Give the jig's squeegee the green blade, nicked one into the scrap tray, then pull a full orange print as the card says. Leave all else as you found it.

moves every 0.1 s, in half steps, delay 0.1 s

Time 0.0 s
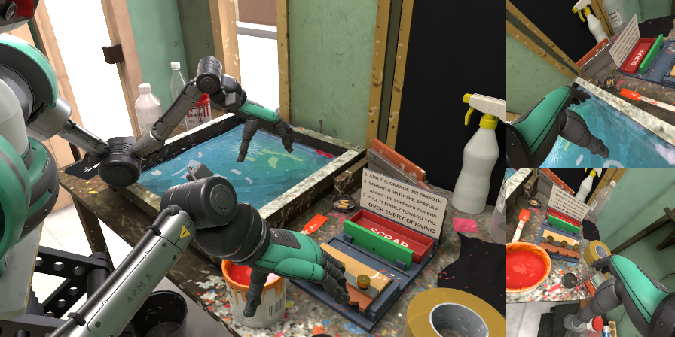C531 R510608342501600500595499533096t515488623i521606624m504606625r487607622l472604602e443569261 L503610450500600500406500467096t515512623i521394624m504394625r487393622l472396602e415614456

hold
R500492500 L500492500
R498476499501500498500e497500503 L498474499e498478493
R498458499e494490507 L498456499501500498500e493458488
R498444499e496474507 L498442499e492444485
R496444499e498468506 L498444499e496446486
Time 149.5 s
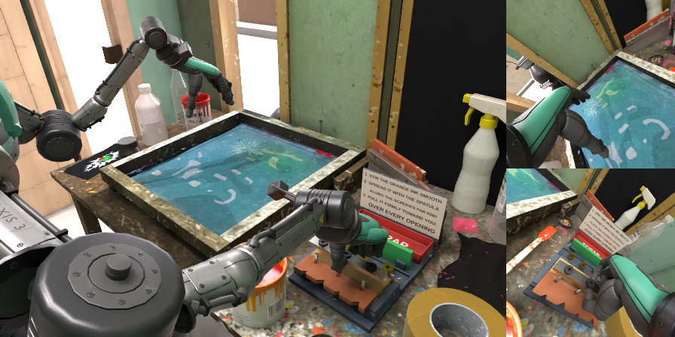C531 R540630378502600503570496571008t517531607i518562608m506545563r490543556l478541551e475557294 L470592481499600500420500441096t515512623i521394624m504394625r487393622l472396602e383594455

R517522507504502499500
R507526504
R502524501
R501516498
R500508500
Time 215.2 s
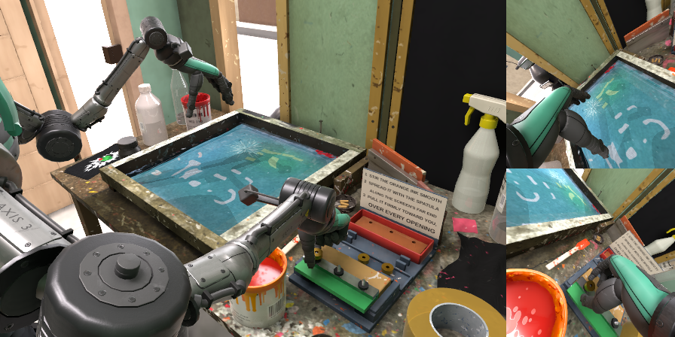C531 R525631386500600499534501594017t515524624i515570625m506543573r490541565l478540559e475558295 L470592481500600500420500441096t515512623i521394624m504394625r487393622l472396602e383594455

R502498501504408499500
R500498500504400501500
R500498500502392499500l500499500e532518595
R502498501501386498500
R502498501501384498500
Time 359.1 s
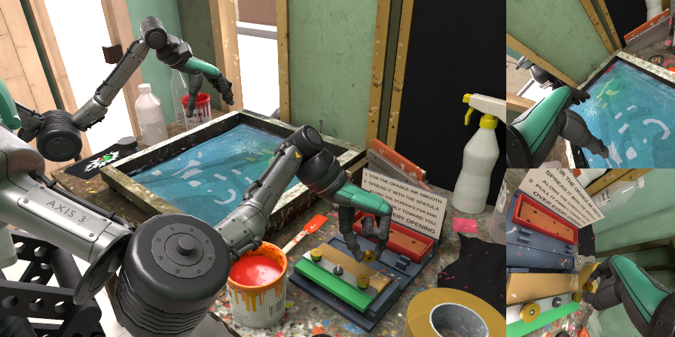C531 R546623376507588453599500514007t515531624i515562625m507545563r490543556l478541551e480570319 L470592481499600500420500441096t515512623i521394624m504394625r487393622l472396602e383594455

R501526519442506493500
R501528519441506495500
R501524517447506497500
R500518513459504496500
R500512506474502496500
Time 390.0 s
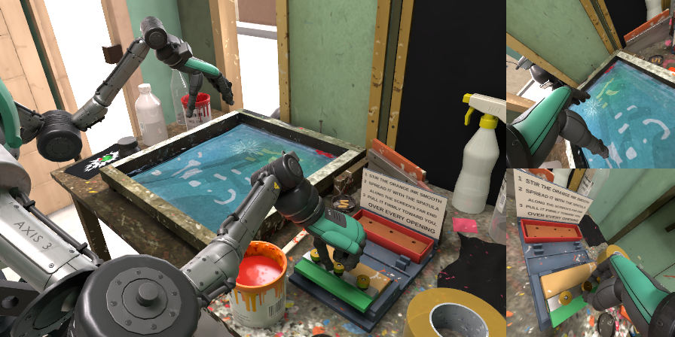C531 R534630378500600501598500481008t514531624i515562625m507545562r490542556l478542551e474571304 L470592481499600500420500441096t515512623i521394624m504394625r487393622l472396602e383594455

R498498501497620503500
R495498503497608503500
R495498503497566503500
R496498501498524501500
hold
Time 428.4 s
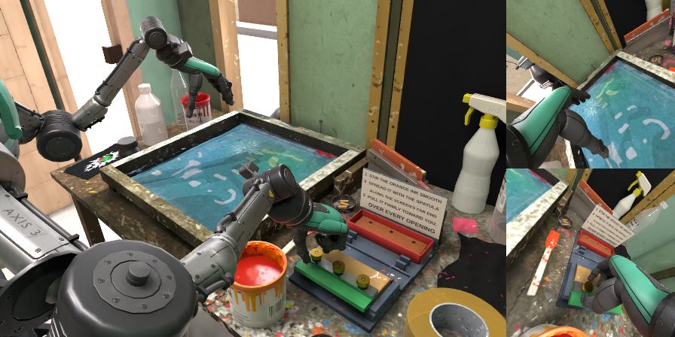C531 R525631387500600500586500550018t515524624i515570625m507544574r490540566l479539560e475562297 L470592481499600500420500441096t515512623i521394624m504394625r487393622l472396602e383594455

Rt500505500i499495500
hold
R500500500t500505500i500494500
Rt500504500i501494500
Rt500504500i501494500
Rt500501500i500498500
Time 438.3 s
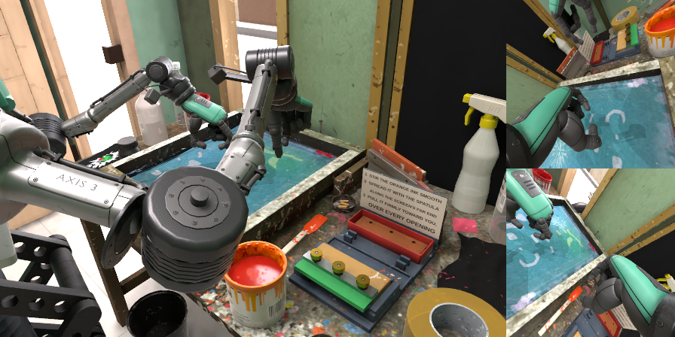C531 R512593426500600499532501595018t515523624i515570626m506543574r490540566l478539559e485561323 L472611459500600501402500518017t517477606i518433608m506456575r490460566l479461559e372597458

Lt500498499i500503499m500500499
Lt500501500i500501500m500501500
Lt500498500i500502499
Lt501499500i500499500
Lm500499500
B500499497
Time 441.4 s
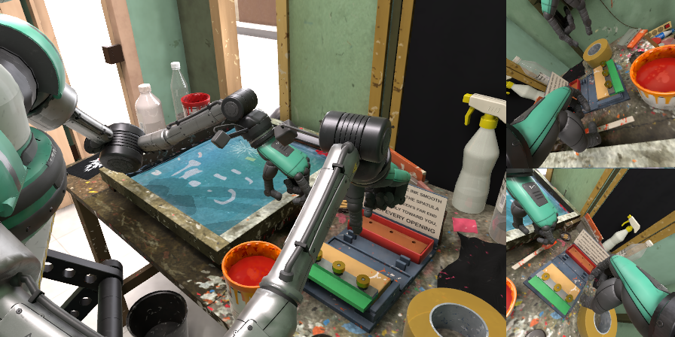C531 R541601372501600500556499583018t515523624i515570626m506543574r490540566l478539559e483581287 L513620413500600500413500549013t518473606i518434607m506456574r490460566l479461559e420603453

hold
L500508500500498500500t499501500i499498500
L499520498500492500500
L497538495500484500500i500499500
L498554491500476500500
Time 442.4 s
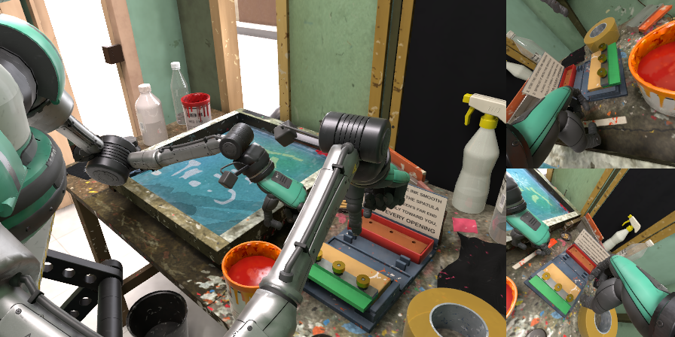C531 R541601372500600500556500583018t515523624i515570626m506543574r490540566l478539559e483581287 L513638412499600500405499531015t517474606i517432607m506456574r490460566l479461559e413608448

R500500500
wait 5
L500500500
hold
hold
hold
L500502500500498500500
L502506501500494500500
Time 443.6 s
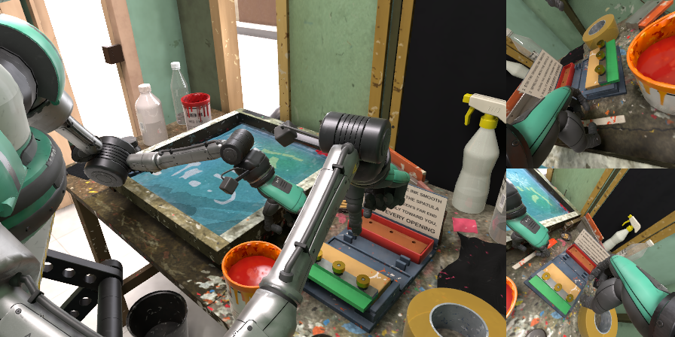C531 R541601372500600500556500583018t515523624i515570626m506543574r490540566l478539559e483581287 L513640412500600500405500531015t517474606i517432607m506456574r490460566l479461559e413609448

L502510501500492500500
L500510500
L500512500
L499512502
L499512502
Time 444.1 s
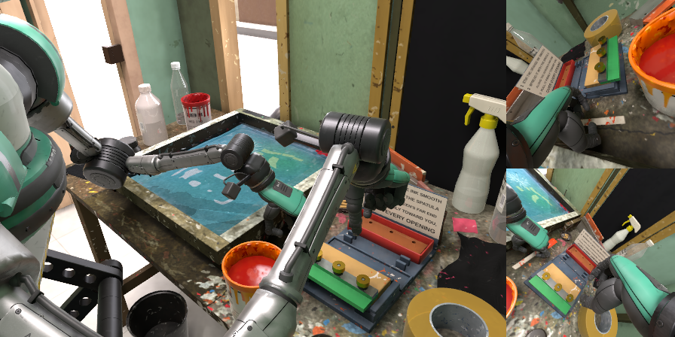C531 R541601372500600500556500583018t515523624i515570626m506543574r490540566l478539559e483581287 L513643412499600500404499527015t517474606i517432607m506456574r490460566l479461559e412610447

L500512500
L500512500
L498512499
L498512499
L500510500
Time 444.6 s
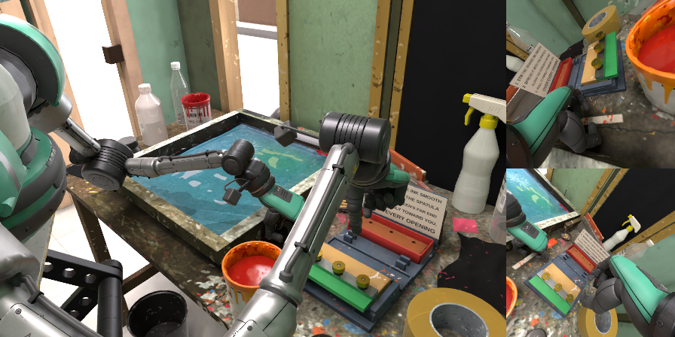C531 R541601372500600500556500583018t515523624i515570626m506543574r490540566l478539559e483581287 L513646412499600500404499527015t517474606i517432607m506456574r490460566l479461559e411610446

L502510501
L500510500
L500510500
L500508500
L500508500
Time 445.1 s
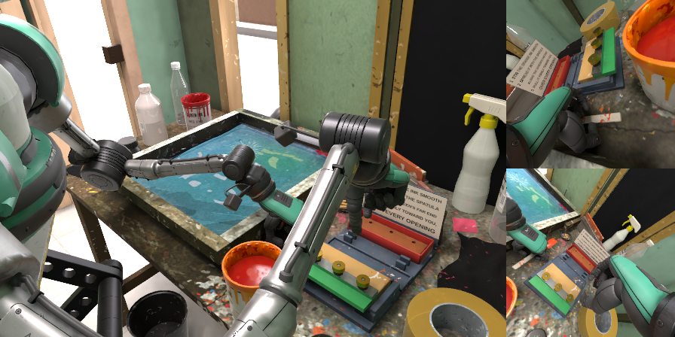C531 R541601372500600500556500583018t515523624i515570626m506543574r490540566l478539559e483581287 L513649412499600500404499527015t517474606i517432607m506456574r490460566l479461559e411610446

L500508500
L500506500
L500504500
L498504499
L498504499
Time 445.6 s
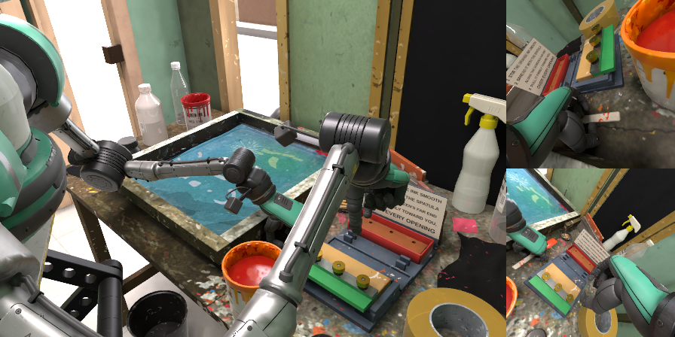C531 R541601372500600500556500583018t515523624i515570626m506543574r490540566l478539559e483581287 L513651412499600500404500527015t517474606i517432607m506456574r490460566l479461559e411610446

L500504500
L500504500
L500504500
L500506500
L500500500
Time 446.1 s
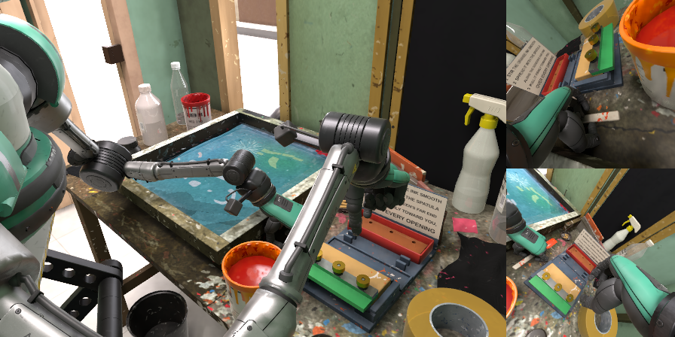C531 R541601372500600500556500583018t515523624i515570626m506543574r490540566l478539559e483581287 L513652412500600500404500527015t517474606i517433607m506456574r490460566l479461559e410611445

L498498501t500500501i499499502
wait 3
L500502500
Lt500497500i500502500
L500500500500502500500t501497499i501503499
L502498499501504498500t501489496i502510496m500500498r500499498l500500499
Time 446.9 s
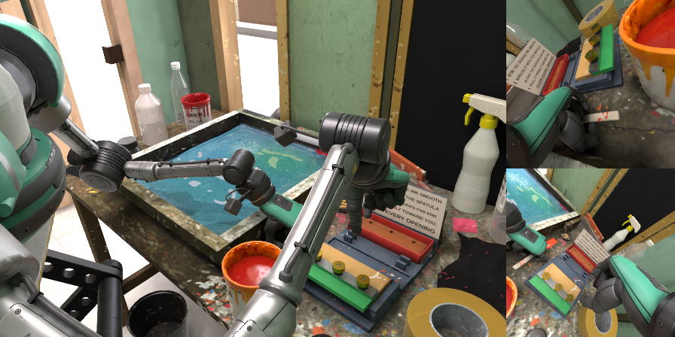C531 R541601372500600500556500583018t515523624i515570626m506543574r490540566l478539559e483581287 L513651412500600500404500527014t517473607i517432608m506456574r490460566l479461559e410611445

L503498497501512498500t502482491i503517491m500500497r500500497l500500497
L503496497500520500500t503479489i504519489m500500497r500500497
L503496497500524500500t502486493i503514493m500500497r500500497l501500497
L503498497500528500500t501490495i502511495m500500497r500500497
L501498498500528500500t499495497i501507497m500500497r500500497l501499498
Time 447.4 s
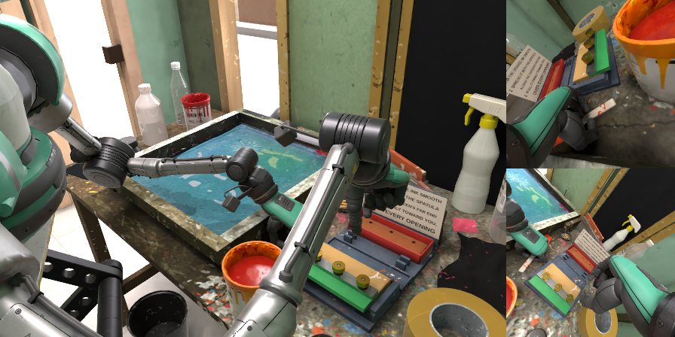C531 R541601372500600500556500583018t515523624i515570626m506543574r490540566l478539559e483581287 L514651412500600500408500539004t519466605i519438606m506456571r490460563l479461556e412609448

L500498500500528500500t499498499i499503499m500500497r500500497l500500498
L500498500500518500500t499500499i500501499m500500497l500500498
Lt499501500i499500500m500500497r500499497l500500498
Lt499498500i500502500m500500497r500499498l500499499
Lt499499501m500500499r500498500
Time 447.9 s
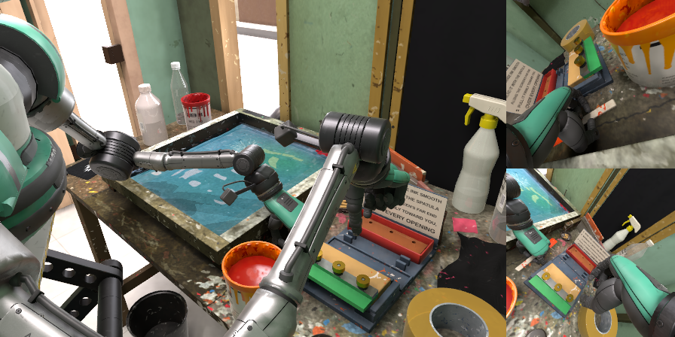C531 R541601372500600500556500583018t515523624i515570626m506543574r490540566l478539559e483581287 L514651411500600501417500555005t518467605i518439606m506456566r490460559l479460553e415607450

Lm500500502l500500501
Lt501497499i501504499m500500502l500500501
L501502498t501496498m500499500r499499499l500499500
Lm500499498r499499498l500499499
L498502499i500504498m500499497l500499498
Lr500499498
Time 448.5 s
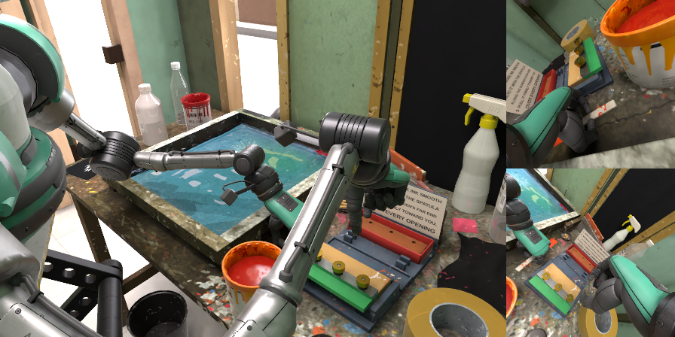C531 R541601372500600500556500583018t515523624i515570626m506543574r490540566l478539559e483581287 L514651411500600500417500555004t518467606i519439607m506455565r490458558l478459553e415607450

hold
L500502500
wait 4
L500496500
L500492500
L500486500
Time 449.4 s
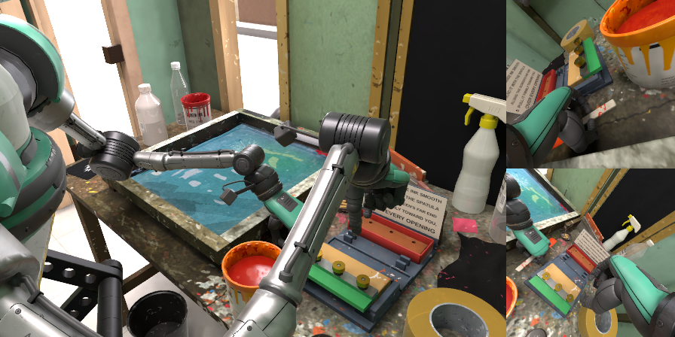C531 R541601372500600500556500583018t515523624i515570626m506543574r490540566l478539559e483581287 L514651411500600500417500555005t518467606i518439607m506455563r490457556l478458551e415607450

L500482500
L500478500
L500476500
L500470500
L500464500
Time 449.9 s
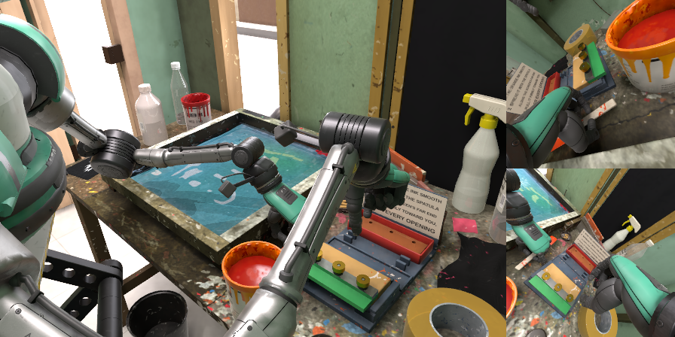C531 R541601372500600500556500583018t515523624i515570626m506543574r490540566l478539559e483581287 L514646411500600500417500555005t518467606i518440607m506455563r490457556l478458551e415606451

L498454499
L498450499
L500446500
L499448502
L498458499
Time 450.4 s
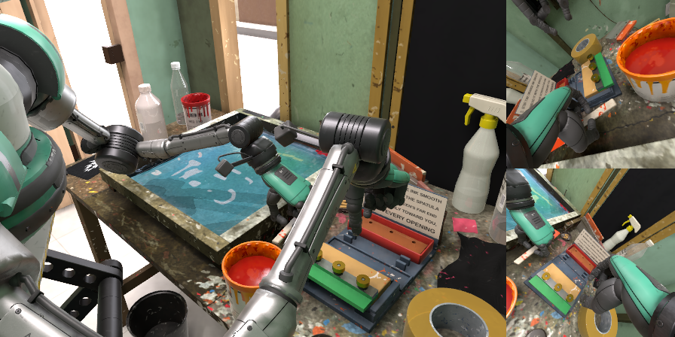C531 R541601372500600500556500583018t515523624i515570626m506543574r490540566l478539559e483581287 L514633411501600500417500555005t518467606i518440607m506455563r490457556l478458551e418604453

L498468499
L500482500
hold
hold
hold
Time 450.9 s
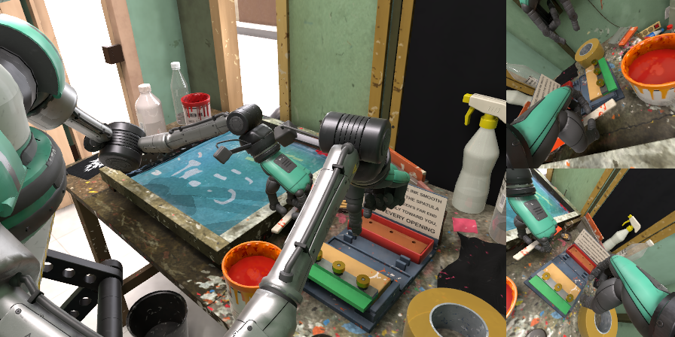C531 R541601372500600500556500583018t515523624i515570626m506543574r490540566l478539559e483581287 L514628411500600500417500555005t518467606i518440607m506455563r490457556l478458551e419603454

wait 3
R505500497 L500490500t500492497i502508496m500501501r500500501l501500501
R512500495 L498478499t501487494i503513493
R522500490 L499460496498498499500t501485493i503514492
R531500486 L498446491496496499500t501484492m500500499r500500499l500500499
R536500486 L497432482492490500500
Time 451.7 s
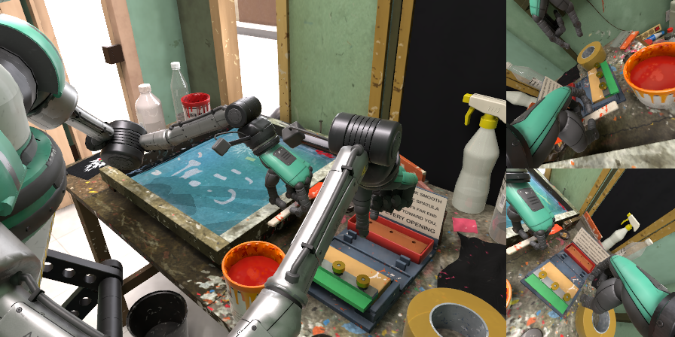C531 R544601370500600500556500583018t515523624i515570626m506543574r490540566l478539559e483581287 L514622410501600499416501555003t517466607i523441607m506456564r490457557l479458552e420602454

R533500487 L494422471485484500500t503484491i497513492m500499499
R526500489 L494414458479478500500t502491496i498506498
R517500492 L491412447473474500500
R507500496 L491430452473476500500t501503504i497500504m500502512r500503510l501503509
L495464474485486502500t501500503i499501503
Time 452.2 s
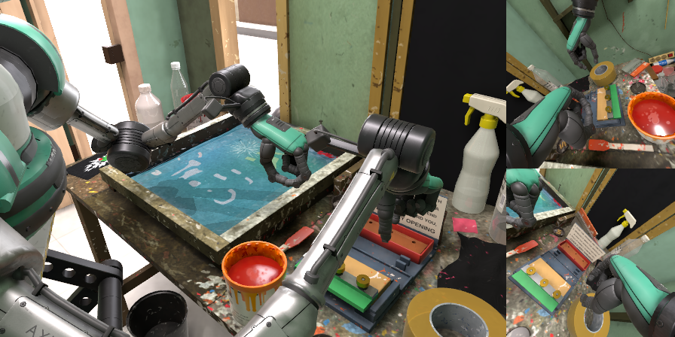C531 R551601368500600500556500583018t515523624i515570626m506543574r490540566l478539559e485579289 L512601400503598482408509538000t516457604i520447605m506455563r490457556l478458551e425601450

R500500500499502502500 Lt501502502i499498502
R500500500 Lt502493496i501505497m500499500r500499501l500500501
R500500500500500500500 Lt502492495i501507496m500500497r500500497l501500497
L498500499t502488493i502511494m500500497r500500497
Lt502493496i501505497m500500497r500500497
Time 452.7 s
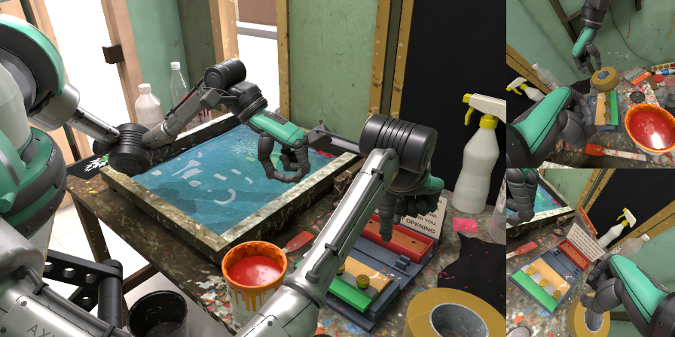C531 R551602368500600500557500582018t515523624i515570626m506543574r490540566l478539559e485579289 L512599398503598478406510534000t517458606i519448607m507457572r490460564l479461558e426602448

Lt501498499i500501500r500500498l500500498
L496508501504498501500t501501499i500498500
L487520502508496500500t500509501i499490501m500500502r500500502l500500501
L472538504516494503500t500516501i498484501m500501503r500500502l500500503
L459554505524492503500t500517501i498484501m500500504r500500502
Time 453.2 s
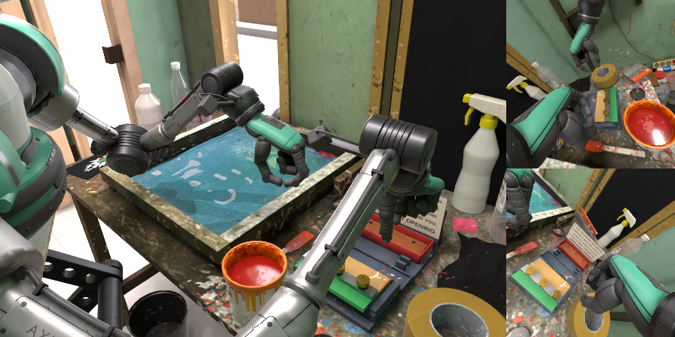C531 R551602368500600500557500582018t515523624i515570626m506543574r490540566l478539559e485579289 L510602398502598482406508533000t517463606i519441608m507457571r490460563l479461556e425603449

L457566504524490503500t500511500i499491500r500500502l500500502
L463572504520492504500r500500502
L477576501513494504500l500500501
L491576502t500499500i500501500r500500501
L498576499t500499500
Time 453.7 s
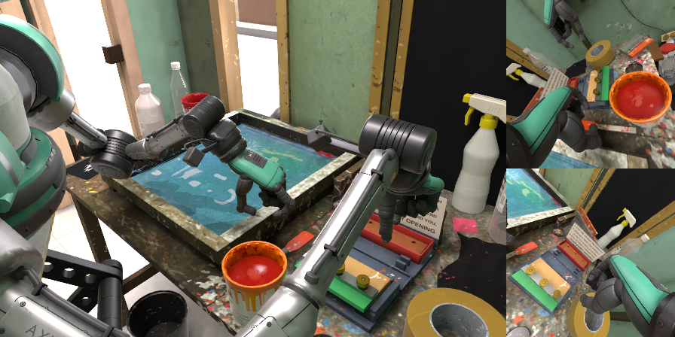C531 R551601368500600500557500582018t515523624i515570626m506543574r490540566l478539559e485579289 L501620400500600499404500527019t517477606i517429608m507457574r490460565l479461559e416606451

L500574500
L500566500501500498500
L500558500
L498544499
L500528500
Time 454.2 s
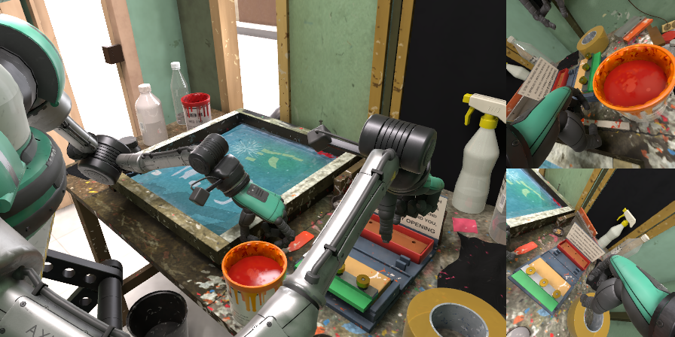C531 R551601368500600500557500582018t515523624i515570626m506543574r490540566l478539559e485579289 L501637400500600500404500527018t517476607i517430608m507457574r490460566l479461559e408609450

L500514500
L500504500
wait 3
L498500499
L498504499
L497510497
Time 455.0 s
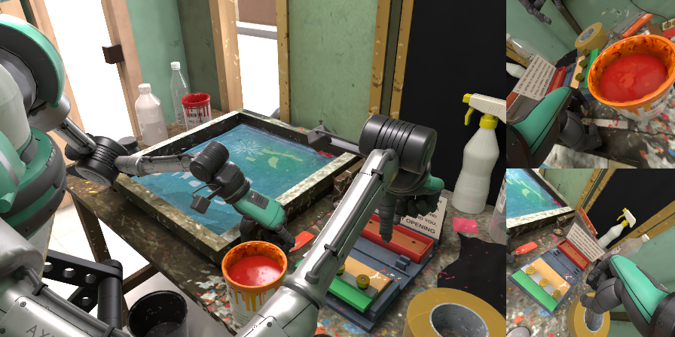C531 R551602368500600500557500582018t515523624i515570626m506543574r490540566l478539559e485579289 L501640400500600500404500527018t517476607i517430608m507457574r490460566l479461559e407609450

L499512498
L499512498
L500510500
L500510500
L500512500
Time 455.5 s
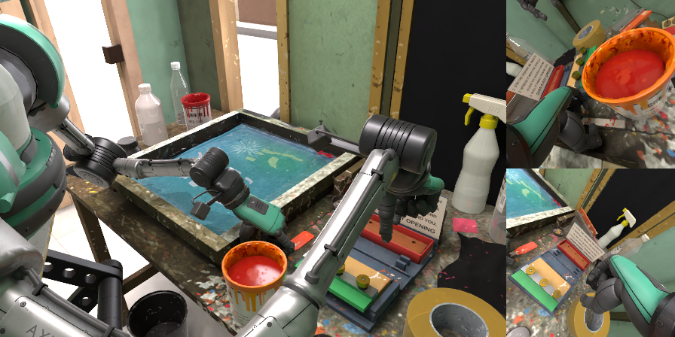C531 R551602368500600500557500582018t515523624i515570626m506543574r490540566l478539559e485579289 L501643399500600500404500527018t517476607i517430608m507457574r490460566l479461559e406610449

L500512500
L500510500
L500510500
L498512499
L498512499
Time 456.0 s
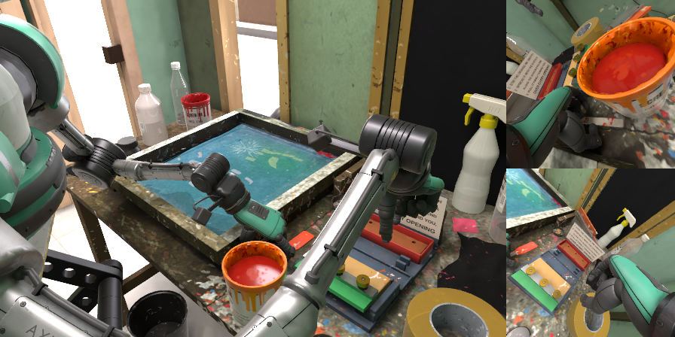C531 R551602368500600500557500582018t515523624i515570626m506543574r490540566l478539559e485579289 L501647399500600500404500527018t517476607i517430608m507457574r490460566l479461559e405610449

L500512500
L500510500
L500510500
L500510500
L500508500
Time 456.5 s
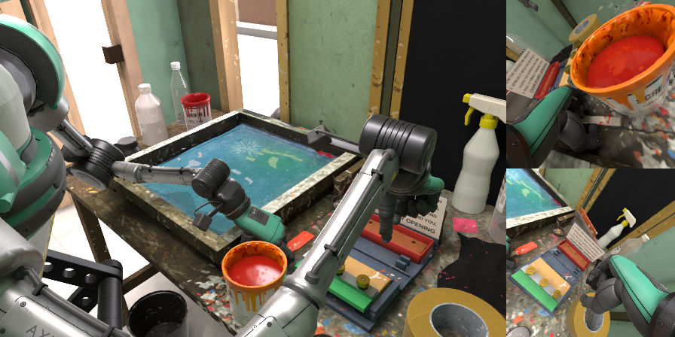C531 R551602368500600500557500582018t515523624i515570626m506543574r490540566l478539559e485579289 L501650399500600500404500527018t517476607i517430608m507457574r490460566l479461559e404611449

L500500500
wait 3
Lt499501501
hold
hold
Lt499505500i499497499
L500498500t500503500
